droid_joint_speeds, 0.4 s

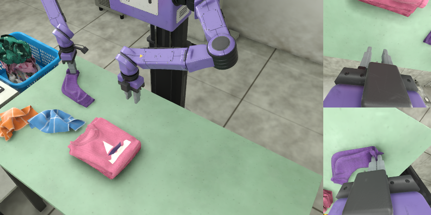R joints 82 73 54 125 -106 -63 138, 335 -278 821, 5 4 -100, -84 -53 -7, 5. L joints 81 50 77 121 -78 -91 101, 391 145 922, 0 0 -100, 0 -100 0, 32. Torso joints 841. Base. Camera 1020 705 1835, -54 -36 -76, -55 84 0

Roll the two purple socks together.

[0.08, -0.14, 0.13, -0.06, 0.49, -0.43, 0.06, 0.97, 0.00, 0.00, 0.00, -0.01, 0.00, 0.00, 0.00, 0.66, 0.001, 0.000, 0.000, 0.000]
